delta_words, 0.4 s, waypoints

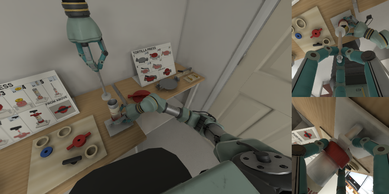R -155 524 366, -79 62 5, 25 39 -89, 62, tips 0 -35 146, 31 18 147, -37 25 148. L -183 189 358, -1 100 -1, 75 1 66, 6, tips 0 10 146, 11 -6 146, -10 -5 146. Base. Camera 576, 0 69 72, 100 0 0

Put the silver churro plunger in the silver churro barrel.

R right 2 down 2 near 1 tipaway 0 close 15t500518494i499501500m518486496 L right 15 down 23 away 6 ccw 1 close 6t500489494i486509491m514508491 B500500500
